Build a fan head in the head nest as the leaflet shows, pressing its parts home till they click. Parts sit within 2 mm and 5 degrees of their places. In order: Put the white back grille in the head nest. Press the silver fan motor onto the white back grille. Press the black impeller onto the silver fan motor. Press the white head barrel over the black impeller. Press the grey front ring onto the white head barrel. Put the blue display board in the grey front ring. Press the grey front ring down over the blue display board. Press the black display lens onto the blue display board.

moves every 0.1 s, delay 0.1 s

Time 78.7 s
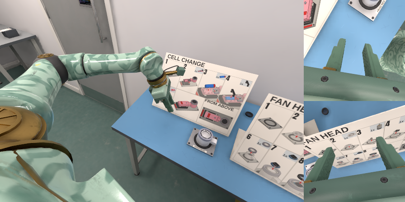C544 R631565308530588536577500437074e618519217 L515605352541591496488501401032e422555337 E540544

L450480519499487502500
L450480519499487502500
L450480520500487502500
L451480519500487502500
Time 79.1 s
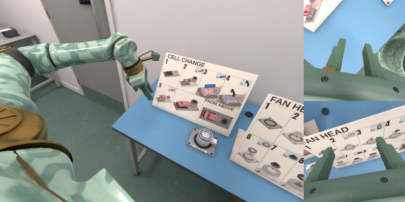C544 R631565308530588536577500437074e618519217 L496597359540592502506500400032e409548331 E540544

L450480519499487502500
L450480519499487502500
L450480519500488501500
L450481518500487501500
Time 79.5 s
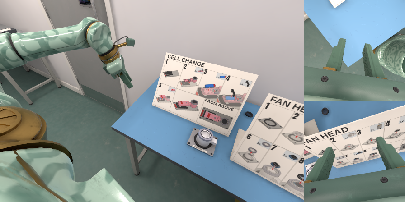C544 R631565308530588536577500437074e618519217 L474588367536593509525500403032e397540320 E540544

L451481518500487502500
L451480518500487502500e487494482
L451480518499487501500
L450480518499487501500
